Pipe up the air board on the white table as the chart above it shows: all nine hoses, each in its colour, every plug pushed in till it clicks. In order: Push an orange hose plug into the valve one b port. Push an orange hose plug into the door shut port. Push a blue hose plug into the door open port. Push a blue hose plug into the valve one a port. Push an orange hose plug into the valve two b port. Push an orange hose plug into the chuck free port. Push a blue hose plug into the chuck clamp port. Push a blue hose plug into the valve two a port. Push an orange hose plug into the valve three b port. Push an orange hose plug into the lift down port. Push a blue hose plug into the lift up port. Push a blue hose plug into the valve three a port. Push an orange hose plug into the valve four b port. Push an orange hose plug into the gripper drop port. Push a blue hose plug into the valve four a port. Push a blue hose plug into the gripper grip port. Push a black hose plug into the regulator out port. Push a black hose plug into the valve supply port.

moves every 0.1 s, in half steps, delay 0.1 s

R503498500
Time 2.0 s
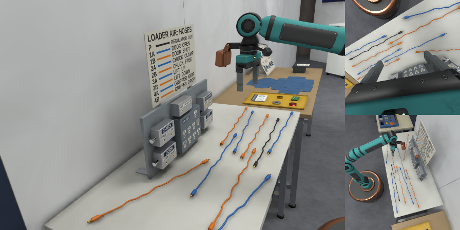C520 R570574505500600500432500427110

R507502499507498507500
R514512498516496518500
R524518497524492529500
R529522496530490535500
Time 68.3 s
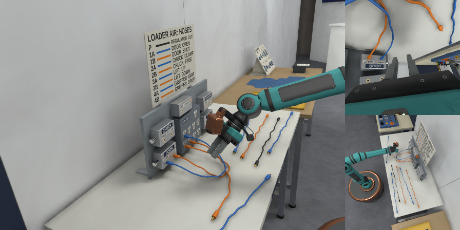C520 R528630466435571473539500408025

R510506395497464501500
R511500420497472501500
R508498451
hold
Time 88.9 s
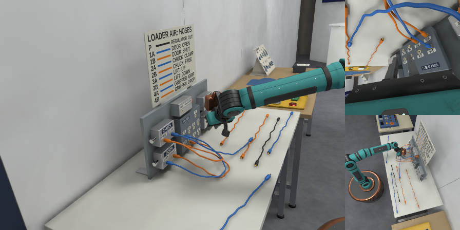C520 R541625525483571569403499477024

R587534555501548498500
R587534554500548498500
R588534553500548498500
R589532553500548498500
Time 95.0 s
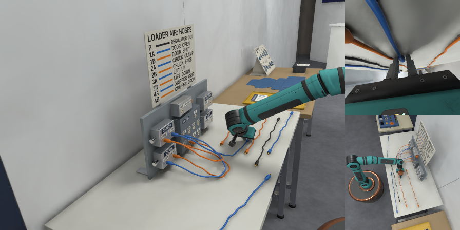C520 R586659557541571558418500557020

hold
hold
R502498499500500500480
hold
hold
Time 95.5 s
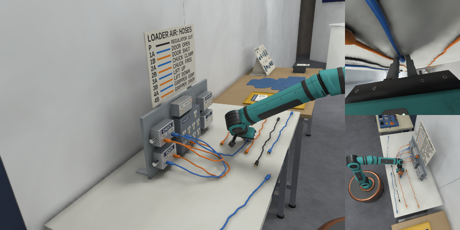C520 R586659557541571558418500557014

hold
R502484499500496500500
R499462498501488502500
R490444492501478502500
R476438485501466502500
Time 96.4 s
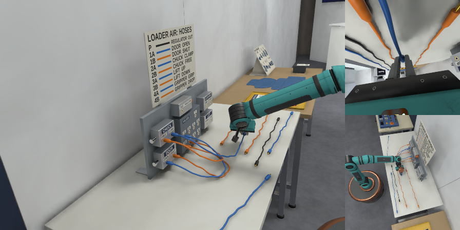C520 R578647553523571567405500532014

R436474467501450502500
R436476467500452502500
R435478467498452502500
R434480466498450502500
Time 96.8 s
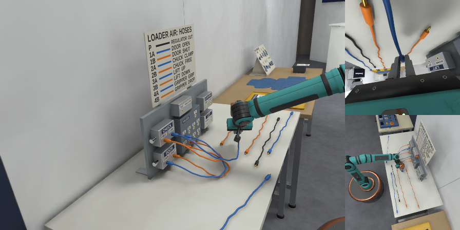C520 R566642547500570571400500500014

R434480466498450502500
R432480467500450502500
R432482467500450502500
R431484470500450502500
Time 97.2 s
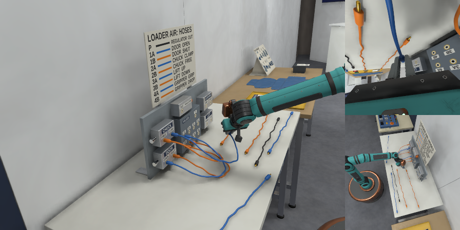C520 R555640542482571568403500474014

R433484471499450502500
R431484473499450502500
R431484474499450502500
R430486478499450502500
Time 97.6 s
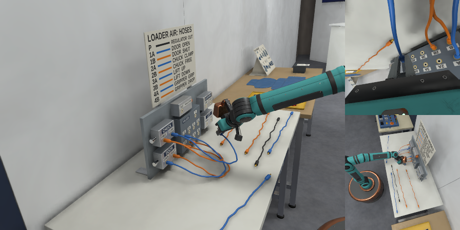C520 R543637537463571560415500447014

R429486481499452502500
R429486487499452502500
R427488494499452501500
R428492506500452500500
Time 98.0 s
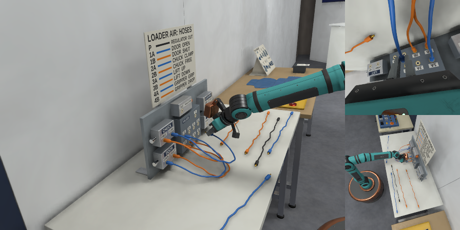C520 R531635533448571547434500425014

R436494514500462500500
R450494519500478503500
R467496516499490503500
R484496509
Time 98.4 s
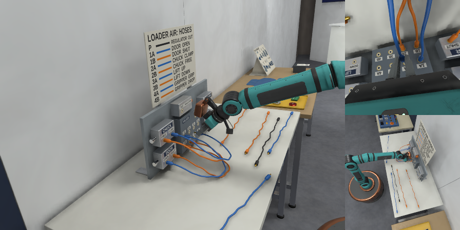C520 R520634535439571535450500413014

hold
hold
hold
R501498502
R498500504
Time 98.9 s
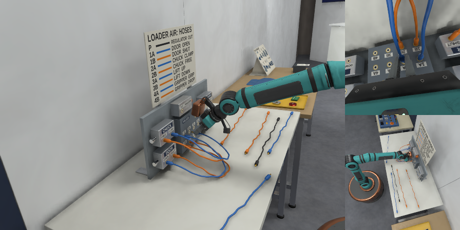C520 R518634536438571535451500413014

R491500505
R490500506
R490498506
R491496508
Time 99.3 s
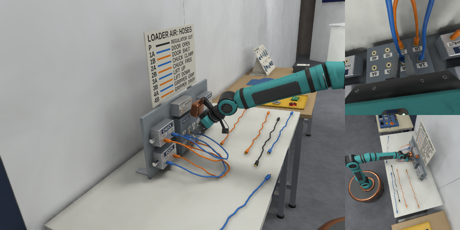C520 R516635537439571535451500413014

R491496508
R491496508
R489498509
R489498509
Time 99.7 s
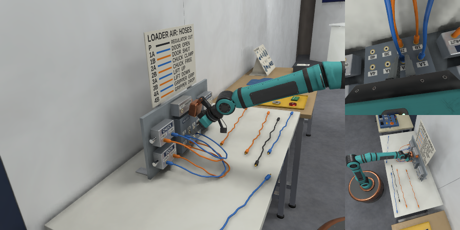C520 R514635539439571534451500413014

R489498509
R487498510
R485498511
R484498512
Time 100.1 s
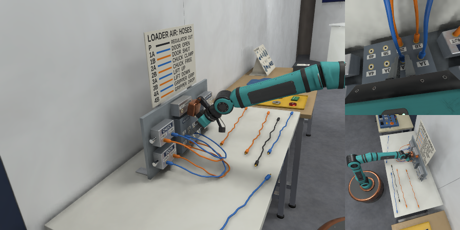C520 R513635539439572534451500413014

R502498499500500500500
hold
R502498499502500503500
hold
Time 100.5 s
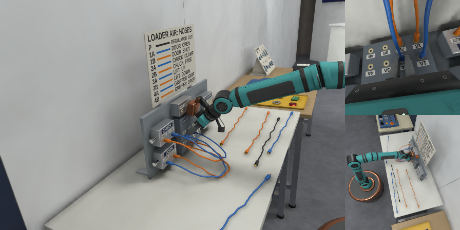C520 R513635539439572534451500413014

hold
hold
R501498502501500502515
R503498501501500502511
R506498499
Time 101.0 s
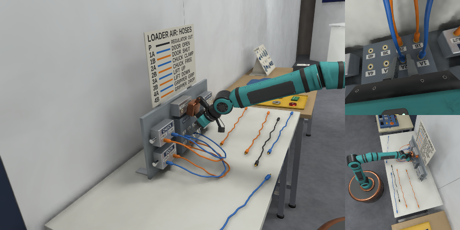C520 R513635539439571534451500413029

hold
R509494495
R514480492500498500500
R524464489500494500500
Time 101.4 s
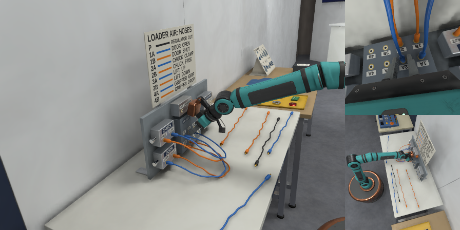C520 R514634538438571534451500413025

R538456490500480500500
R547462495500468500500
R555476506500458500500
R557490519500454500500
